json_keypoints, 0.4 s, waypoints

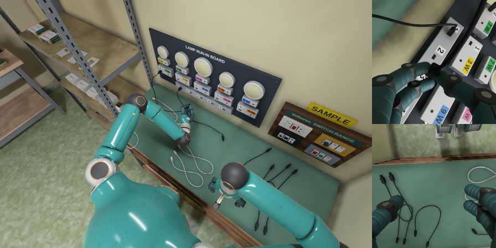R 284 -179 283, 0 0 -100, 0 100 0, 80, tips 0 -49 146, 12 47 146, -12 47 146. L 623 268 145, 84 53 -11, -20 50 84, 1, tips 0 10 144, 12 -12 146, -12 -6 146. Base. Camera 96 -203 1024, 40 38 -83, 61 -79 -7
{"right": {"points": [283.3, -178.4, 402.6, 283.8, -228.4, 282.7, 283.7, -128.7, 282.6], "thumb": [0.0, -49.3, 145.8], "index": [11.5, 47.5, 146.4], "middle": [-11.5, 47.5, 146.4]}, "left": {"points": [522.6, 203.9, 157.7, 621.2, 273.0, 153.8, 625.6, 262.3, 135.6], "thumb": [0.0, 9.5, 143.5], "index": [11.5, -12.0, 146.1], "middle": [-11.5, -6.2, 145.9]}, "base": [0.0, 0.0, 0.000]}

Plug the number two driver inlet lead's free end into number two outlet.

{"right": {"points": [283.5, -178.4, 402.6, 283.9, -228.4, 282.6, 283.9, -128.4, 282.6], "thumb": [0.0, -49.4, 145.8], "index": [11.5, 48.2, 146.4], "middle": [-11.5, 48.2, 146.4]}, "left": {"points": [558.8, 185.4, 136.1, 646.2, 267.0, 150.9, 652.4, 261.2, 132.8], "thumb": [0.0, -5.5, 136.5], "index": [11.5, 8.0, 136.1], "middle": [-11.5, 7.1, 138.8]}}
